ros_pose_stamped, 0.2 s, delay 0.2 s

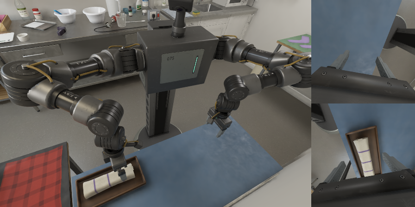R 432 -376 153, 0 0 -100, 99 11 0, 110. L 371 122 106, 0 0 -100, -99 -10 0, 80. Base. Camera 704 -333 772, -65 24 -73, 31 95 3
right_pose: {position: {x: 0.4321, y: -0.3756, z: 0.1526}, orientation: {x: -0.667, y: -0.745, z: 0.000, w: 0.000}}
right_gripper: {position: 0.1100}
left_pose: {position: {x: 0.3708, y: 0.1220, z: 0.1062}, orientation: {x: -0.742, y: 0.671, z: 0.002, w: 0.001}}
left_gripper: {position: 0.0795}
base: {forward: 0.0000, left: 0.0000, turn_left: 0.000}

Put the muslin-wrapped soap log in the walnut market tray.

finished: true
